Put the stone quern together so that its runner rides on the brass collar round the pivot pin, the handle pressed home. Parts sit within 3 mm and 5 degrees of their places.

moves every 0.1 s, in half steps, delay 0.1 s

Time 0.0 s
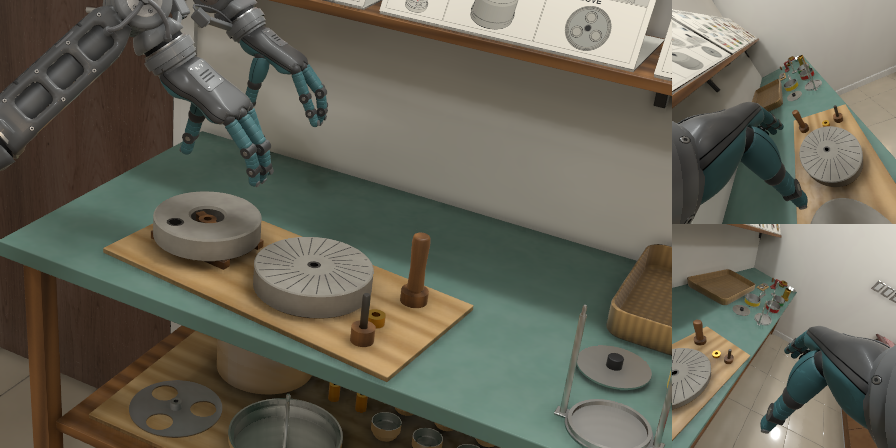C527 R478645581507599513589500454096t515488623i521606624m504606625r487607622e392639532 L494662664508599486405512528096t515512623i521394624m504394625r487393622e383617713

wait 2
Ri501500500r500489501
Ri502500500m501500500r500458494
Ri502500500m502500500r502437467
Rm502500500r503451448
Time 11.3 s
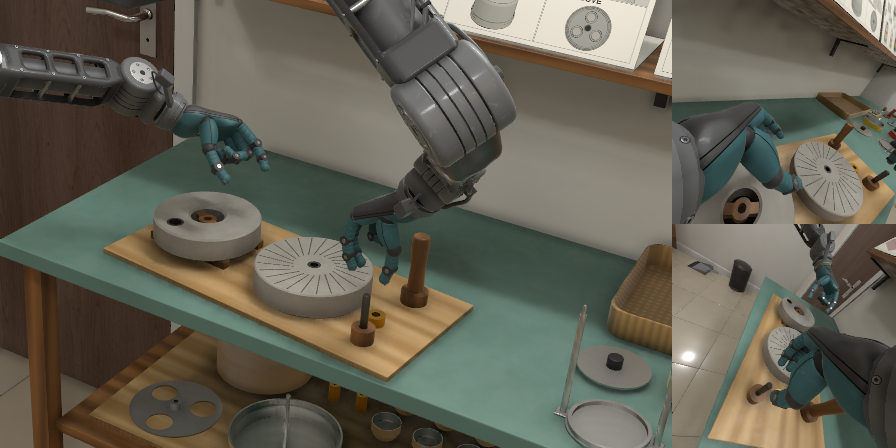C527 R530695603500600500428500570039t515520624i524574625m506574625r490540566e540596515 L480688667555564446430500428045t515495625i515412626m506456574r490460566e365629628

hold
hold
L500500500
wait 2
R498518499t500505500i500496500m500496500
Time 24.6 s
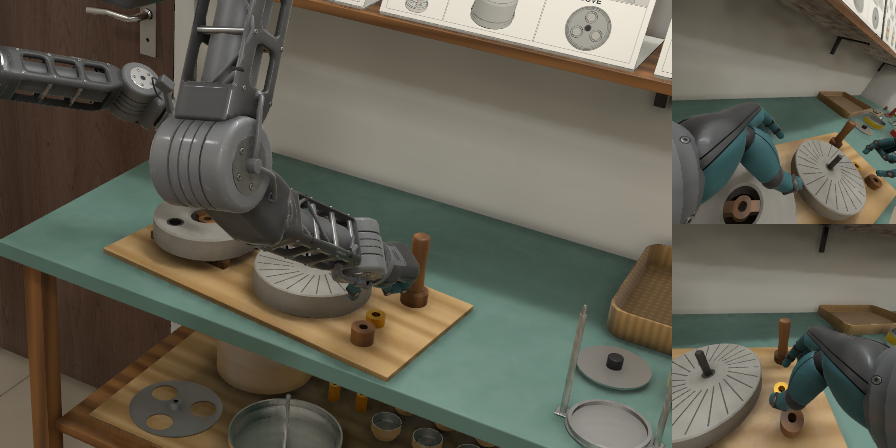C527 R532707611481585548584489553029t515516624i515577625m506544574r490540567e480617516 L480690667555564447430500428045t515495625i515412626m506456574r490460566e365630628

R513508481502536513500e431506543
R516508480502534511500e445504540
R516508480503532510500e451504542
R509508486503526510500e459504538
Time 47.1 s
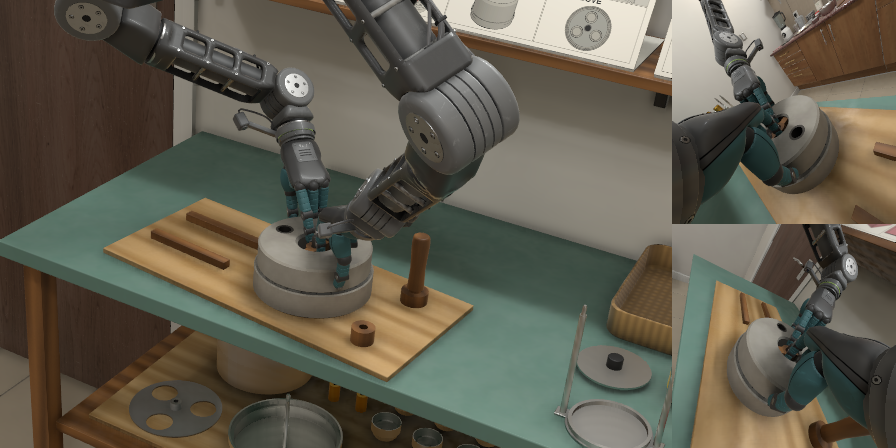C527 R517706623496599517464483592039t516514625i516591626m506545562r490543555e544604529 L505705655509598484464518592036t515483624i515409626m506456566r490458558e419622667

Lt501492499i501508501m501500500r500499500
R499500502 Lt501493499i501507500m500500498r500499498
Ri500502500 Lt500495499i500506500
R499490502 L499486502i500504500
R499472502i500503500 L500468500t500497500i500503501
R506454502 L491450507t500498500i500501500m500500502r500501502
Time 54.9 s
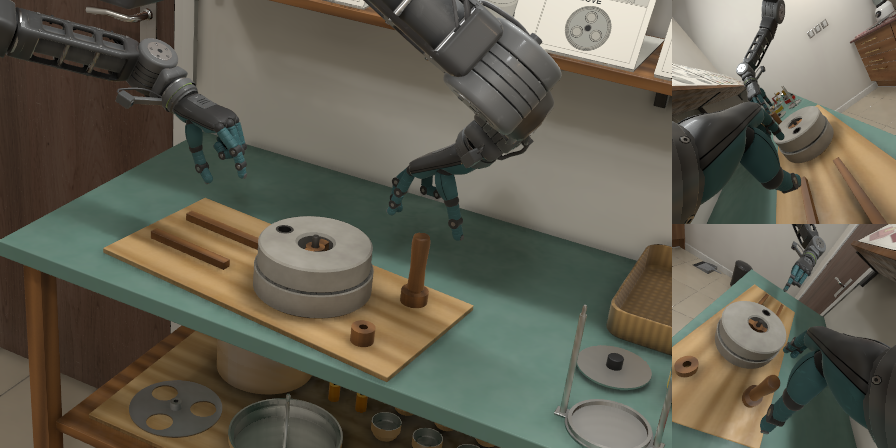C527 R551688633500600500422500563096t515488623i524605625m506605625r490540566e556598544 L472691671535590476425543551041t515491624i515415625m506456574r490460566e364625662

R497552501t500514500i500488500m500488500
R497552501t500512500i500489500m500488500
R498552499t500514500i500488500m500488500
R498554499t500507500i500489500m500488500
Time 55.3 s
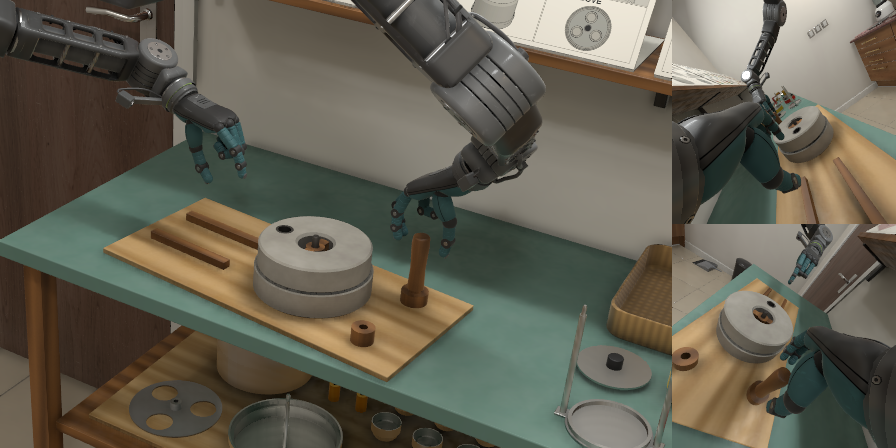C527 R551699633500600500422500563062t515509624i524585626m506587625r490540566e553603548 L472691671535591476425543551041t515491624i515415625m506456574r490460566e364625662

R500552500t500504500i500495500m501495500
R500552500t500503500i500496500m501495500
R500546500m500496500
R500540500t500501500m500499500
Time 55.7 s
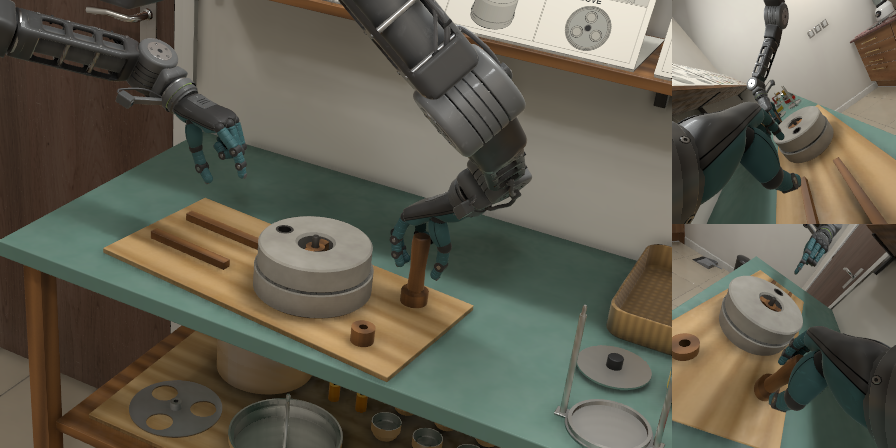C527 R551710633499600500422499563046t515516624i524576626m507578625r490540566e549608553 L472691671535591476425542551041t515491624i515415625m506456574r490460566e364625662

R500524500t500508499i499495499m500496499r500500499
Rt500503500i500498500m500498500r500501500
Rt500499500i500501500m500499500r500500501
Rt500503500i500496500m500496500r500500501
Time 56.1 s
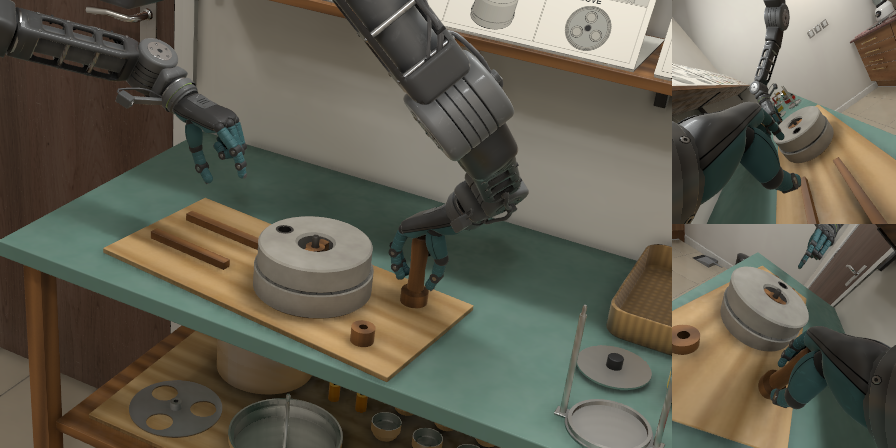C527 R551714634500600500422499563037t515521624i524573625m506574625r490541566e547611556 L472691671535591476425543551041t515491624i515415625m506456574r490460566e364625662

Rm500496500
Rt500504500i500495500m500496500
Rt500503500i500496500m500496500
Rt500503500i500496500m500496500
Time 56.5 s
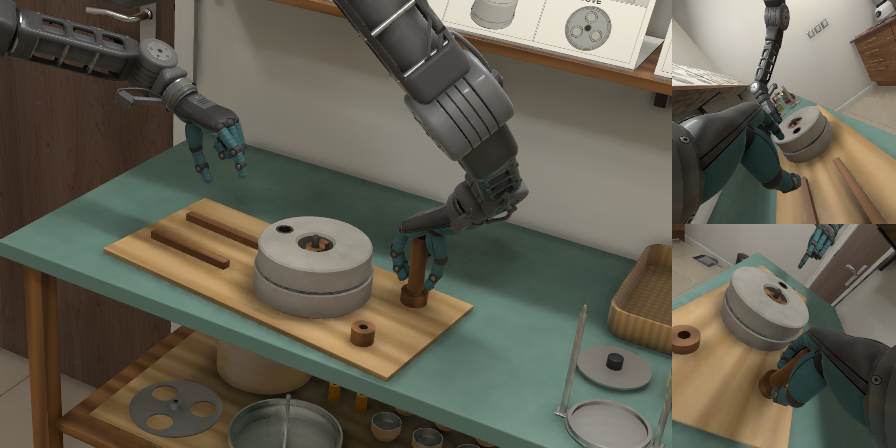C527 R551714633500600500422500563030t515524624i524568625m506570625r490540566e547611555 L472691671535591476425543551041t515491624i515415625m506456574r490460566e364625662

Ri500495500m500496500
Rt500503500i500496500m500496500
Rt500503500i500495500m500496500
Rt500503500i500501500m500496500
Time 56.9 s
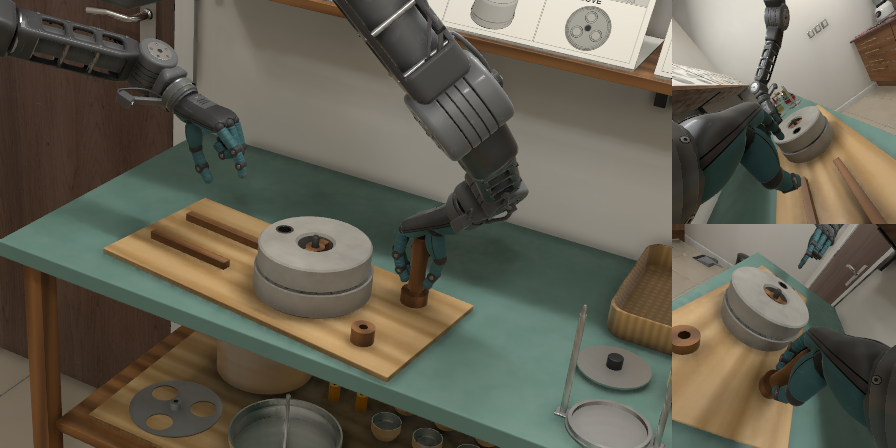C527 R551714633500600500422500563022t515527624i524564625m506565625r490540566e547611555 L472691671535591476425543551041t515491624i515415625m506456574r490460566e364625662

Rt500499500i500501500m500496500
Rt500506499i499495499m500498499r500500499
Rt501513497i499491498m500495498r500500497
Ri499493498
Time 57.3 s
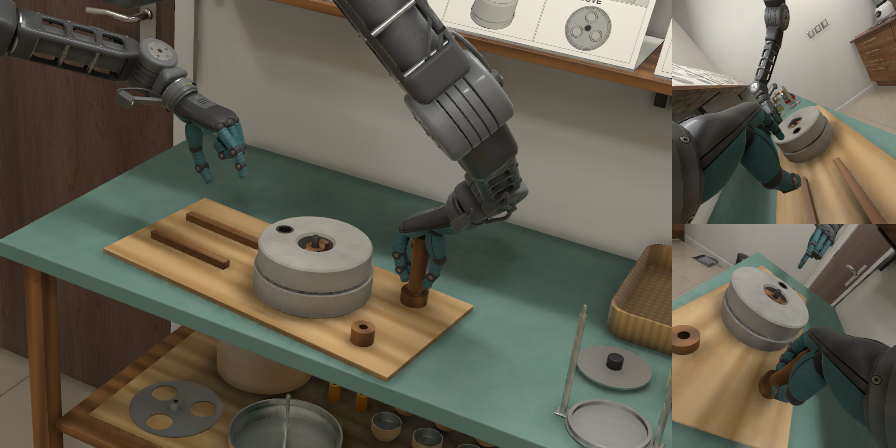C527 R551714634500600500422500563020t515528624i524563626m506563625r490540566e547611555 L472691671535591476425543551041t515491624i515415625m506456574r490460566e364625662

Rt501514496i499493498m499494498r500500497
Rm499494497r500500497
Rr500500497
Rr500500497
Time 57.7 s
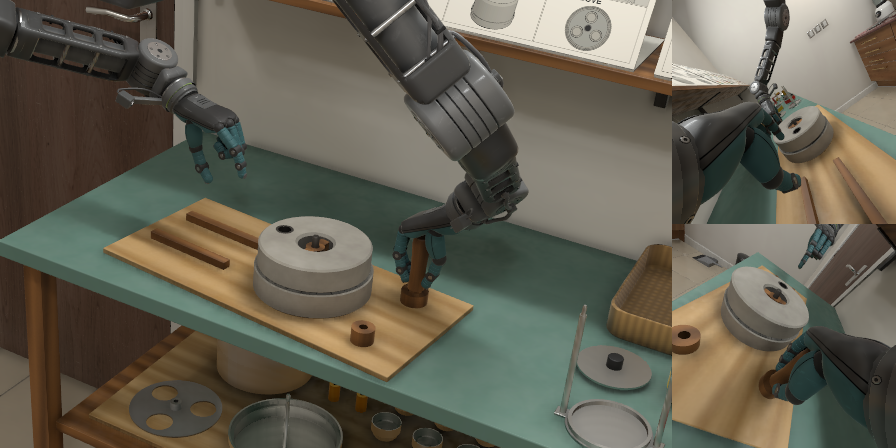C527 R551714633500600500422500563018t516529624i524562626m506563625r490540562e547611555 L472691671535591476425543551041t515491624i515415625m506456574r490460566e364625662

R502496501
R502480501r500501497
R502458501
R500436500e530462470
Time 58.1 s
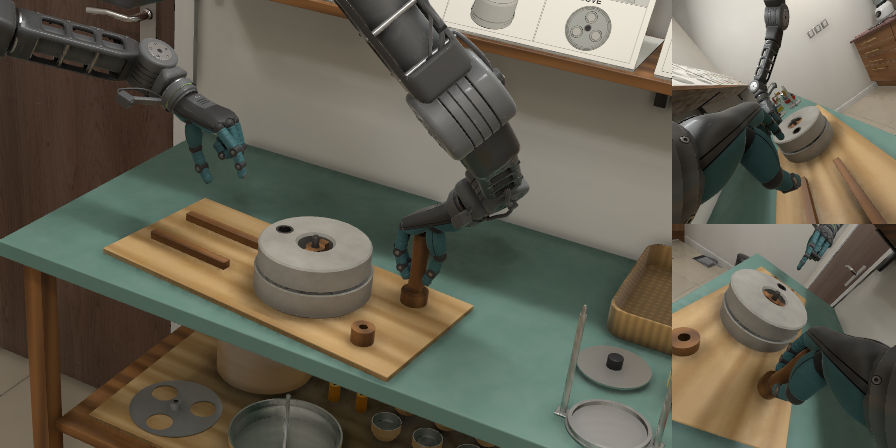C527 R551711634500600500422500563018t516529624i524562626m506563625r490541558e548611555 L472691671535591476425543551041t515491624i515415625m506456574r490460566e364625662

R500422500i499492497r500501498
R496416501t501516495i499491497m500493497 L502500501
R484418503t501518494i498490497m500492497r500501499
R458434510t501519494i498490497
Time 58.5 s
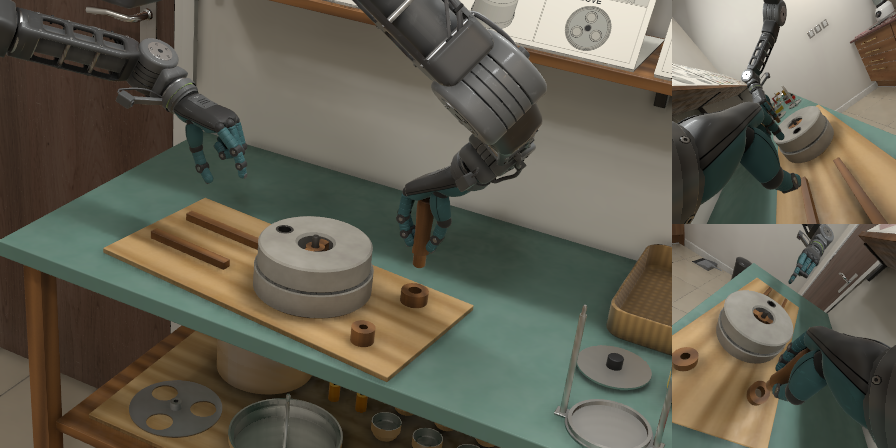C527 R550695634500600500422500563018t515529624i524562625m506563624r490542556e554602548 L472691671535590476425543551041t515491624i515415625m506456574r490460566e364625662

R432454518
R409478523
R402492524
R398500525t502515495i499491497m500493497
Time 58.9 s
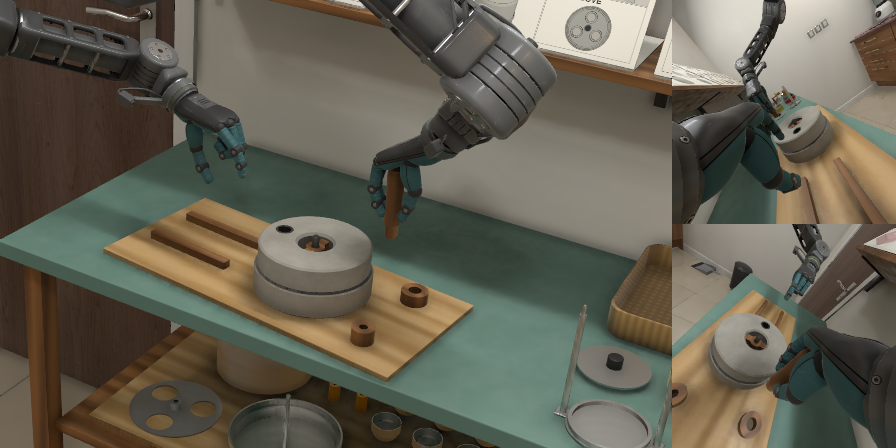C527 R536687637500600500422500563018t515530624i524562625m506563625r490543556e555599545 L472691671535590476425543551041t515491624i515415625m506456574r490460566e364625662

R397500527t501512497i499493498m500494498
R397500527
R399500526
R405504523
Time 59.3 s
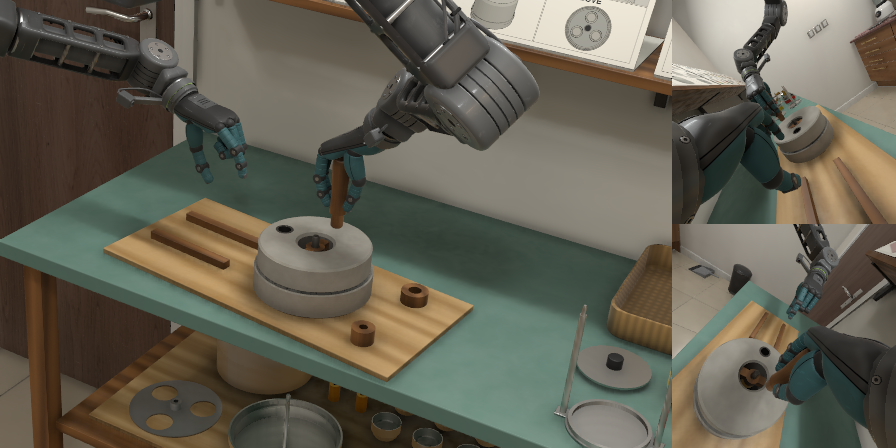C527 R515687643500600500422500563018t515529624i524562625m506563625r490543556e552604548 L472691671535591476425542551041t515491624i515415625m506456574r490460566e364625663

R414506520
R434508517
R454508511
R477506505
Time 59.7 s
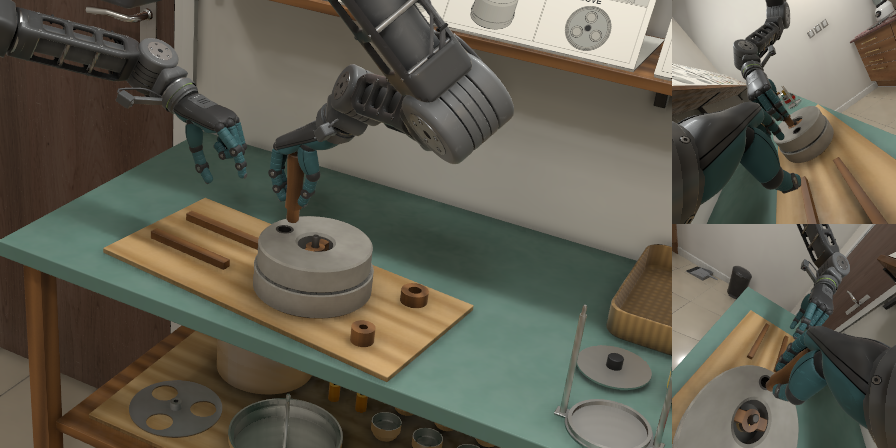C527 R499689647500600500423500563018t515529624i524562625m506563625r490543556e547611553 L472691671535591476425542551041t515491624i515415625m506456574r490460566e364625663

hold
R502500501
Rt502513496
hold
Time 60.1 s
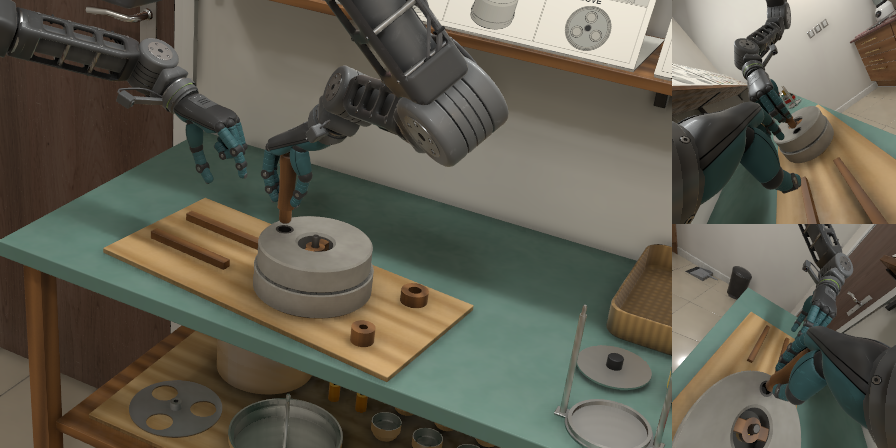C527 R498689647500600500423500563018t515529624i524562625m506563625r490543556e545612554 L472691671535591476425543551041t515491624i515415625m506456574r490460566e364625663

hold
R499508502498500499500
R499514502496500499500
R499520502
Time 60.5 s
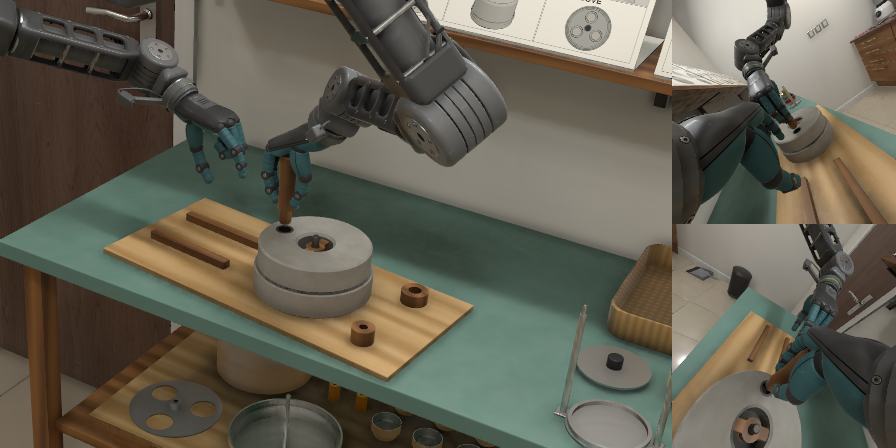C527 R497690647500600499422501563018t515529624i524562625m506563625r490543556e545613554 L472691671535590476425543551041t515491624i515415625m506456574r490460566e364625662

R502520501498500499500
R500520500
R500518500
R500512500
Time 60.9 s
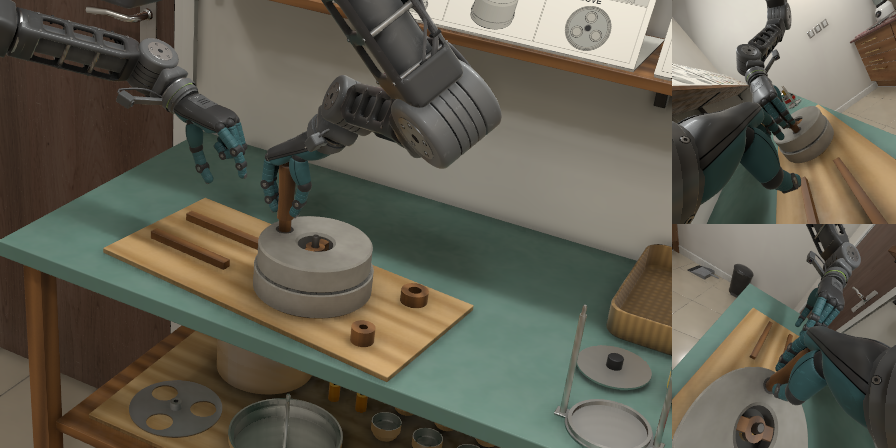C527 R498694647501600498423502563018t515529624i524562625m506563625r490543556e544614556 L472691671535591476425543551041t515491624i515415625m506456574r490460566e364625662

hold
hold
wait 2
R501504498t501509498i498494498m500496499
R499510497503500499500t501507498i499495498m500498499
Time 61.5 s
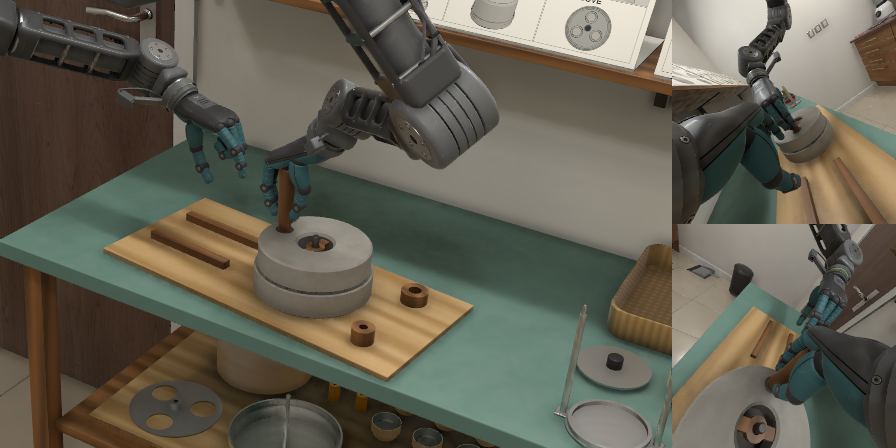C527 R498695647501600498422502563018t515529624i524562625m506563625r490543556e543614556 L472691671535591476425543551041t515491624i515415625m506456574r490460566e364625662

R498516499t501505499i499496499
R498520499t501504499m500499499r500500501
R500522500t500504499i499497499
R500522500t500503499r500499502
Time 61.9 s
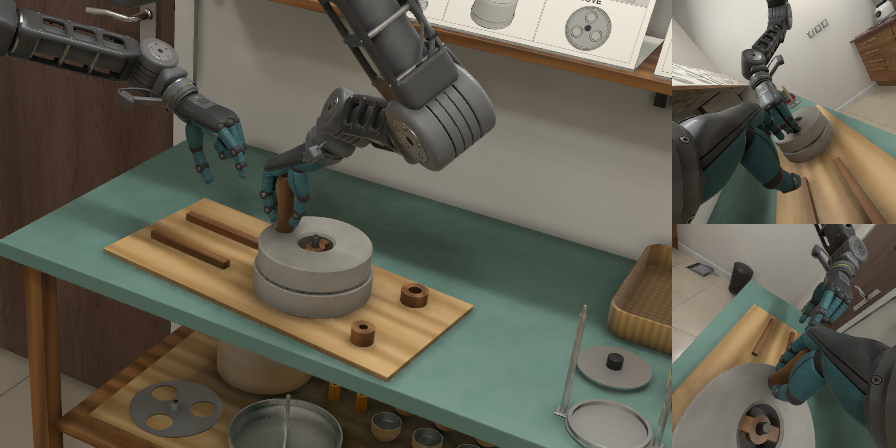C527 R497699647501600499422501563020t516528624i524562626m506563625r490543556e542615556 L472691671535591476425543551041t515491624i515415625m506456574r490460566e364625662

R500516500i500498499r500499502
R501508498m500500501r500499502
R501490498i500499500
R501476498
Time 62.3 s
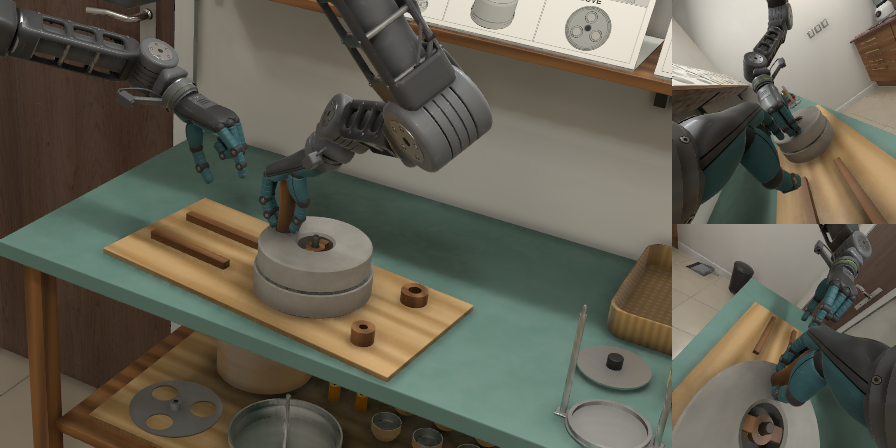C527 R497701647501600499422502563021t515526624i524562625m506563625r490541559e542616557 L472691671535591476425543551041t515491624i515415625m506456574r490460566e364625662

R500470500t501506499m500499499r500500501
R499470502
R500478500t500505499
R500482500t500504500
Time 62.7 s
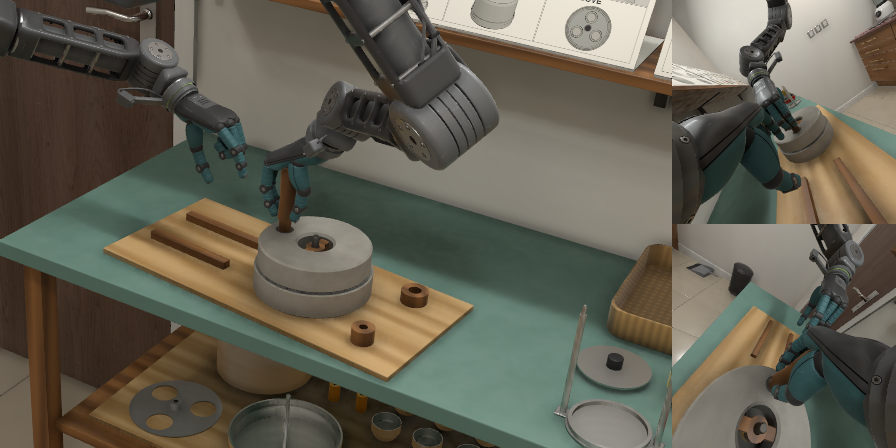C527 R497695647501600499422501563021t516527624i524562625m506564625r490541560e543615555 L472691671535590476425543551041t515491624i515415625m506456574r490460566e364625662

R500490500
hold
hold
R500500500
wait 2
R500506500
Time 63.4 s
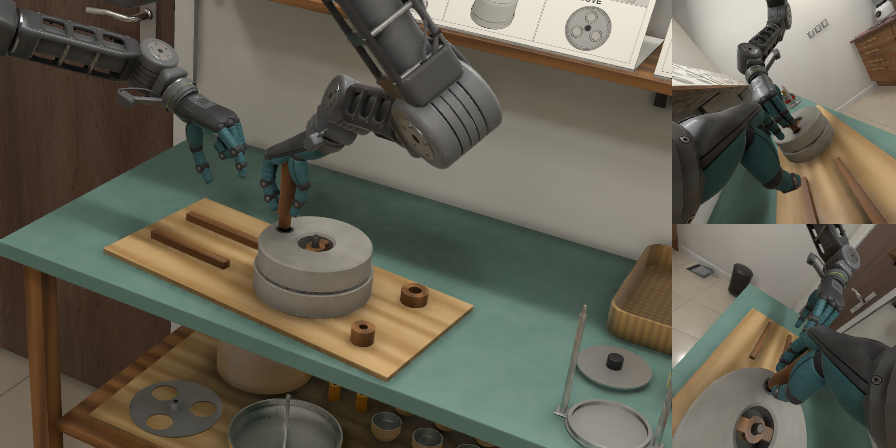C527 R497693647501600499422501563021t515527625i524563625m506564625r490541560e544614555 L472691671535591476425543551041t515491624i515415625m506456574r490460566e364625662

R502514501
R500518500
R500516500
R501512498
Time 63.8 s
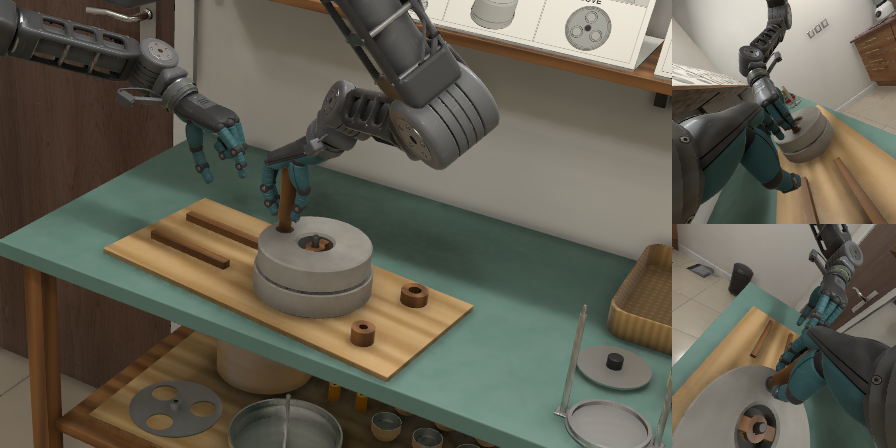C527 R498696647501600499422501563021t515527625i524563625m506564625r490541560e543614556 L472691671535591476425543551041t515491624i515415625m506456574r490460566e364625662

hold
R500500500
hold
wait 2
R500512500
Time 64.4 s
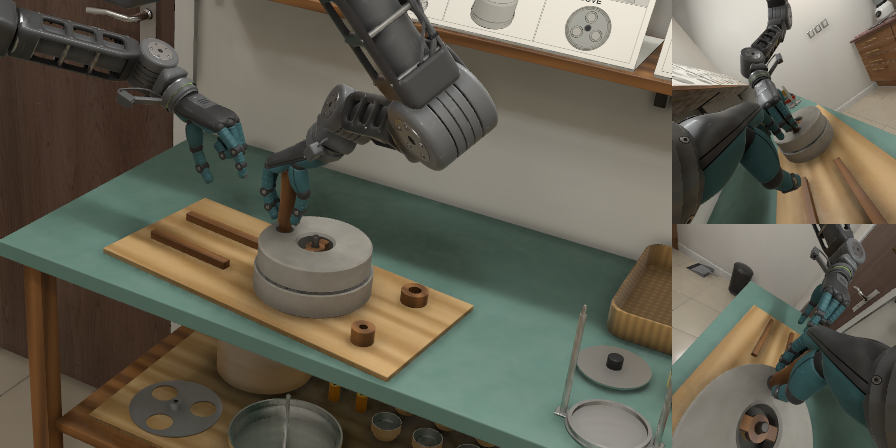C527 R498697647501600499422501563021t515527625i524563625m506564625r490541560e543615556 L472691671535591476425543551041t515491624i515415625m506456574r490460566e364625662

R500524500
R500528500
R500524500
R502522501
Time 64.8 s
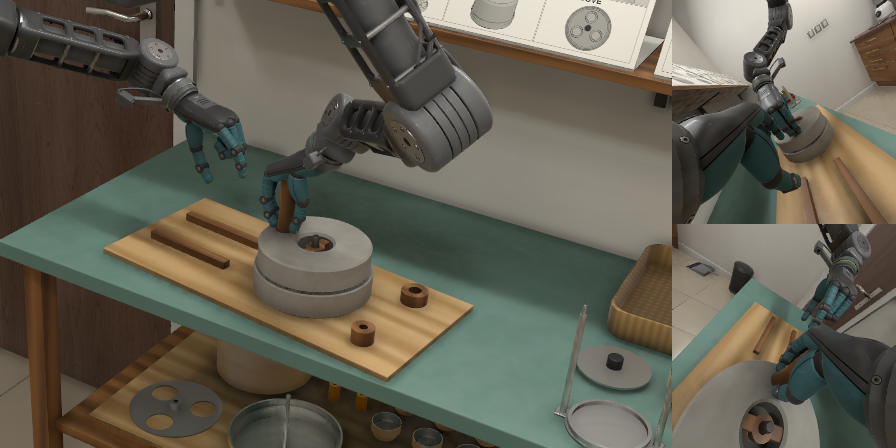C527 R498701647501600499422501563021t516527625i524562625m506564625r490541560e542616557 L472691671535591476425543551041t515491624i515415625m506456574r490460566e364625662

R501526498
hold
hold
R499514491
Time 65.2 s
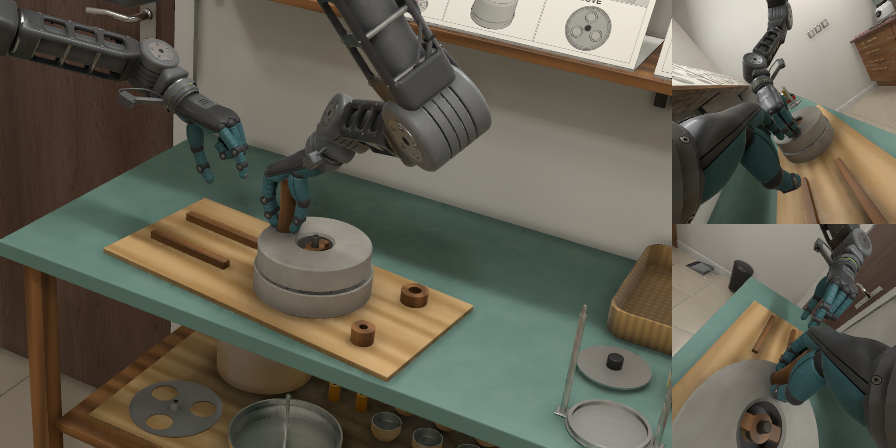C527 R498701648502600499423502563021t517527624i524562625m506563625r490541560e541616558 L472691671535590476425543551041t515491624i515415625m506456574r490460566e364625662

R499502491
R500494494
R501488496
R501484498
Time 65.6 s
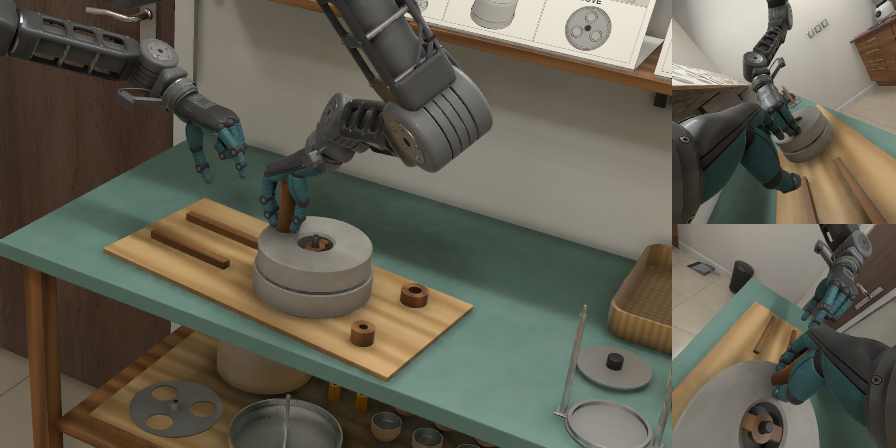C527 R498700647502600499422502563021t515527625i524563625m506564625r490541560e542616557 L472691671535590476425543551041t515491624i515415625m506456574r490460566e364625662

R500484500502500501500
R500488500
Rt502504499i500497500m500498500r500500501
hold
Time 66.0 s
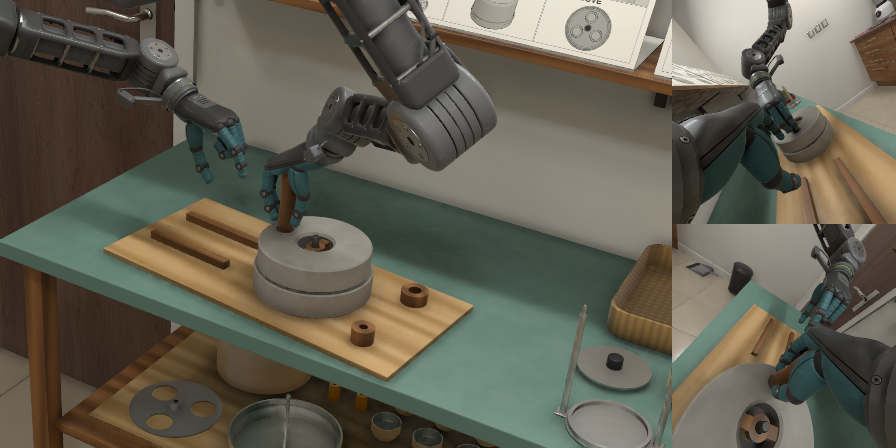C527 R498698647501600500422501563021t515527625i524563625m506564625r490541560e543615556 L472691671535591476425543551041t515491624i515415625m506456574r490460566e364625663

hold
hold
R500486500
R500472500
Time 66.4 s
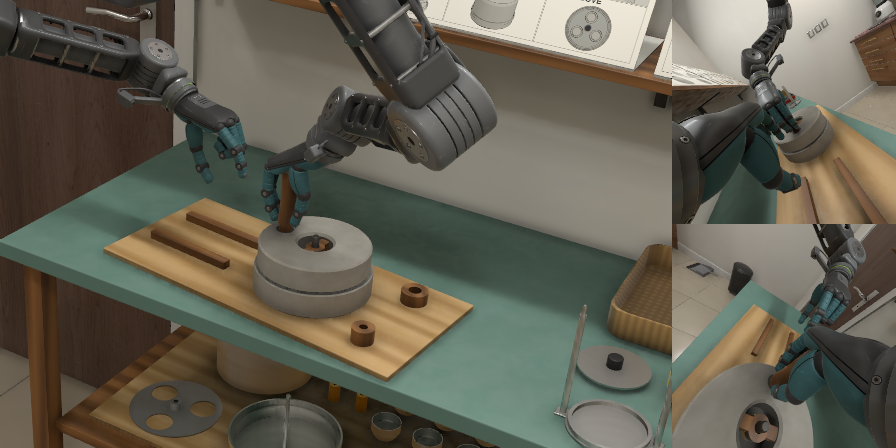C527 R498697647501600500422501563021t517527625i524562626m506564625r490541561e543615556 L472691671535591476425543551041t515491624i515415625m506456574r490460566e364625662

R500470500
R500482500
R500498500
R500514500
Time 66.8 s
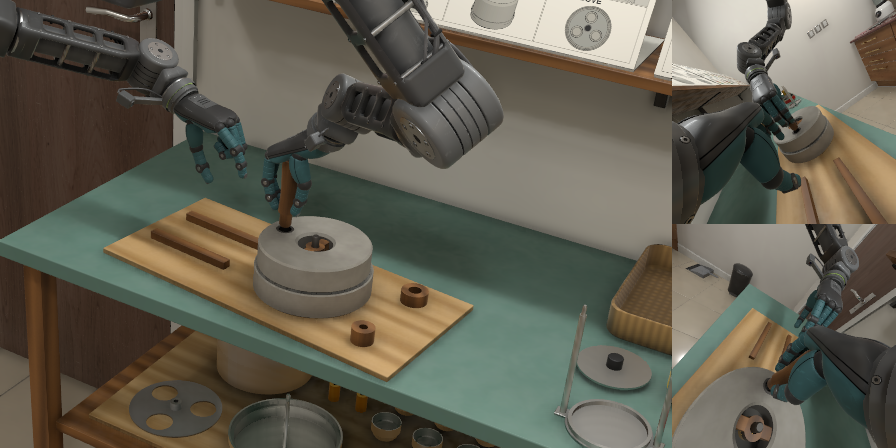C527 R498693647501600500422501563021t517527625i524562626m506563625r490541561e544614555 L472691671535590476425543551041t515491624i515415625m506456574r490460566e364625662

R500522500
R497520501
R500512500
hold
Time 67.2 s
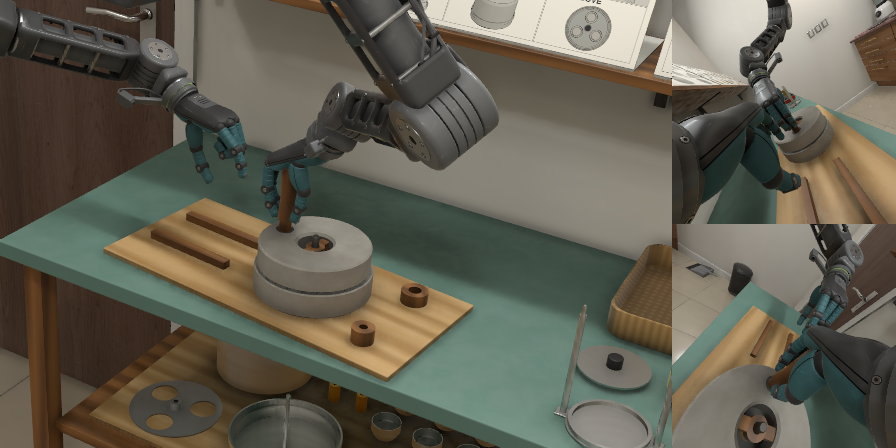C527 R498696647501600500422501563021t517527625i524562626m506563625r490541561e543615555 L472691671535591476425543551041t515491624i515415625m506456574r490460566e364625662

hold
R500500500
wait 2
R500512500
R500524500
R498528499
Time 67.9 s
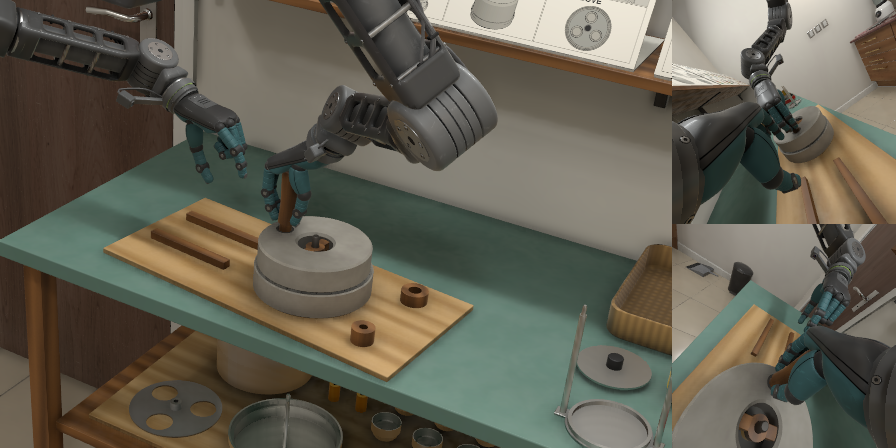C527 R498698647501600500422501563021t517527625i524562626m506563625r490541561e543615556 L472691671535591476425543551041t515491624i515415625m506456574r490460566e364625662

R500522500
R500520500
R501522498
R501528496t498504499i499498499
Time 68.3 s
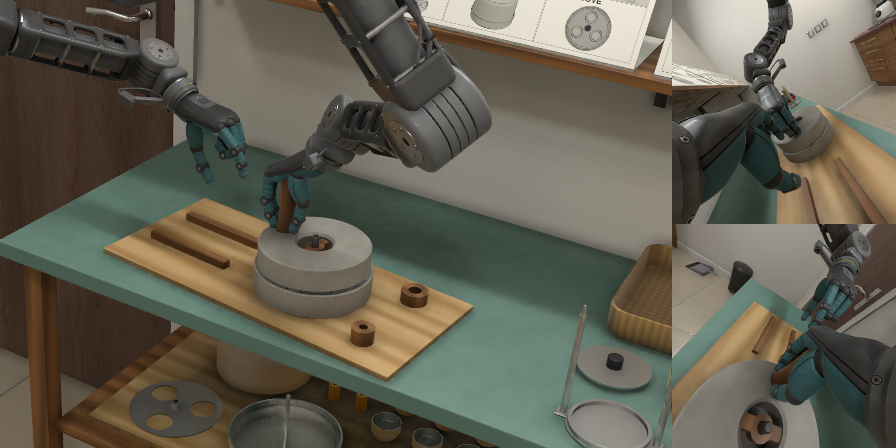C527 R498701648501600500422501563021t518526624i524562626m506563625r490541561e541616557 L472691671535590476425543551041t515491624i515415625m506456574r490460566e364625662

R502534494
hold
R501534492
hold
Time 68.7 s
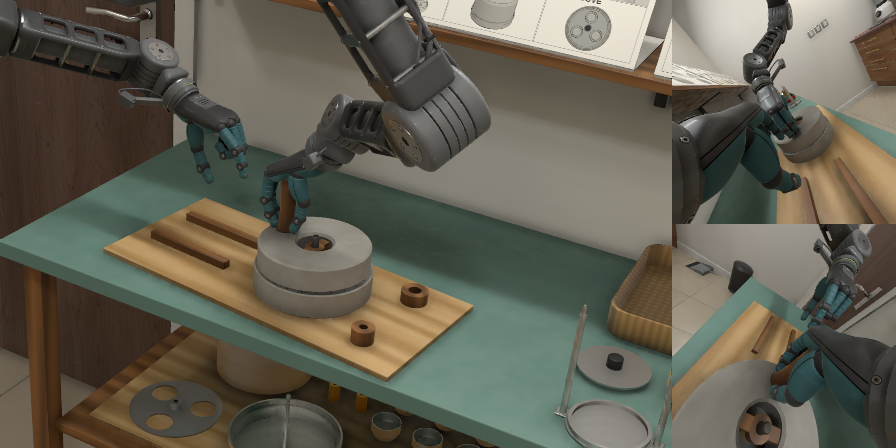C527 R498701648501600499423501563021t518526624i524561625m506562625r490541561e541616558 L472691671535590476425543551041t515491624i515415625m506456574r490460566e364625662

hold
hold
R501520490
R501506490
R501496492
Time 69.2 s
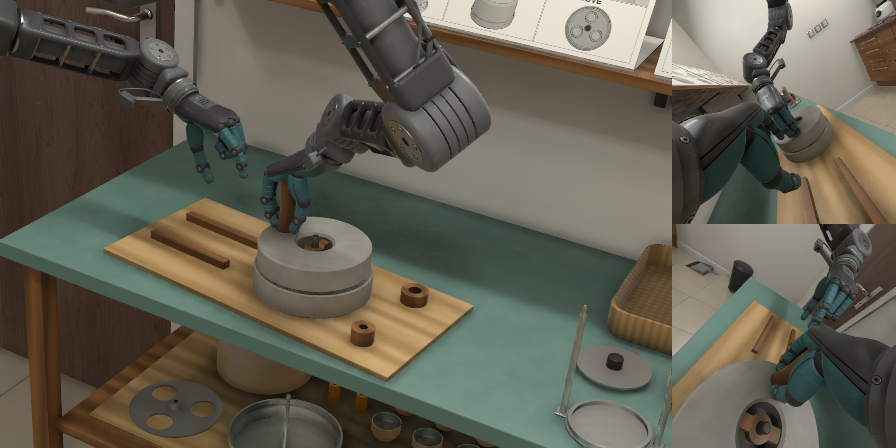C527 R498701648502600499423502563021t518526624i523562625m506562625r490541561e541616557 L472691671535591476425543551041t515491624i515415625m506456574r490460566e364625662

R500488494
R501484498e511490498
R500484500
R502490501t502504499m500498499
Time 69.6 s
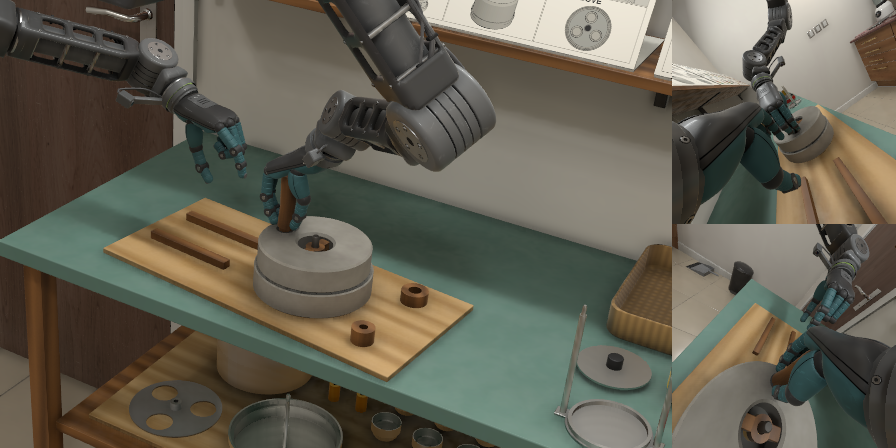C527 R498699647501600500422501563021t515527624i523562625m506564625r490541561e542615556 L472691671535591476425543551041t515491624i515415625m506456574r490460566e364625663

R500496500
hold
hold
hold
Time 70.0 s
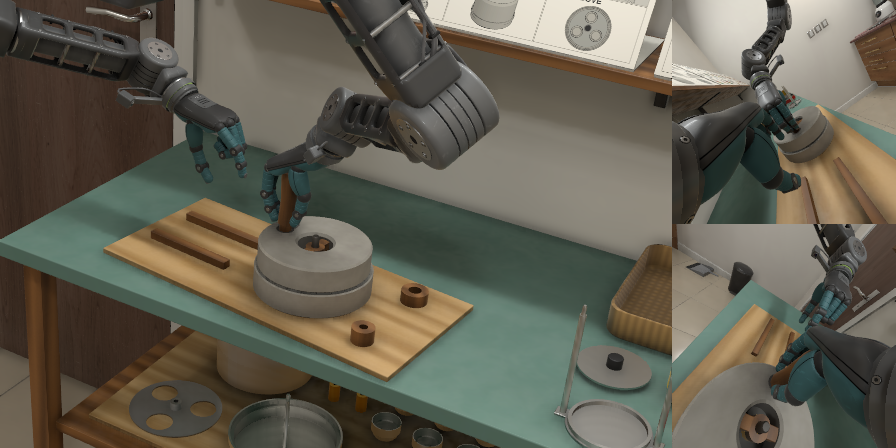C527 R498698647501600500422501563021t517527624i524562625m506563625r490541561e543615556 L472691671535591476425543551041t515491624i515415625m506456574r490460566e364625663

R500484500
R500470500
R502470501
R500482500
